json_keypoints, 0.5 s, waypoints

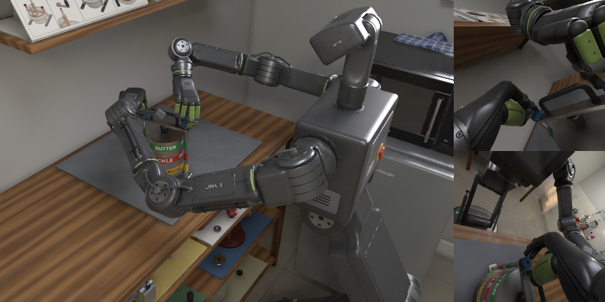R 505 -15 219, 9 16 -98, -83 56 1, 24, tips 16 27 124, 24 66 125, 6 67 125, -10 40 66, -21 39 60. L 655 16 225, 28 -51 -81, -40 71 -58, 0, tips 15 -47 122, 24 -51 126, 6 -51 126, -10 -41 62, -22 -40 56. Base. Camera -190 975 933, 40 -73 -56, -86 -51 5
{"right": {"points": [493.8, -34.4, 337.5, 523.2, -27.7, 219.2, 486.6, -3.0, 219.8], "thumb": [15.6, 27.0, 124.3], "index": [23.9, 65.7, 124.9], "middle": [6.4, 66.6, 125.0], "ring": [-10.2, 39.7, 65.7], "little": [-21.4, 39.2, 59.7]}, "left": {"points": [621.0, 76.4, 322.8, 650.7, 22.6, 219.2, 658.6, 8.4, 230.8], "thumb": [15.0, -47.4, 122.3], "index": [24.0, -50.7, 125.8], "middle": [5.7, -51.2, 125.7], "ring": [-10.1, -40.9, 61.7], "little": [-21.7, -40.0, 55.9]}, "base": [0.0, 0.0, 0.000]}

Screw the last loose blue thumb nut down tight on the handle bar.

{"right": {"points": [484.4, -18.3, 337.4, 507.3, -28.7, 219.4, 504.5, -3.3, 219.4], "thumb": [16.4, 43.1, 119.8], "index": [22.5, 59.1, 123.1], "middle": [5.9, 61.1, 122.5], "ring": [-10.2, 40.2, 63.2], "little": [-20.9, 39.1, 57.2]}, "left": {"points": [621.4, 74.2, 318.3, 650.7, 21.1, 214.2, 658.7, 6.8, 225.7], "thumb": [16.0, -49.1, 121.6], "index": [22.6, -45.4, 123.7], "middle": [5.6, -45.6, 123.2], "ring": [-10.1, -40.9, 61.1], "little": [-21.5, -39.9, 55.3]}, "base": [0.0, 0.0, 0.001]}
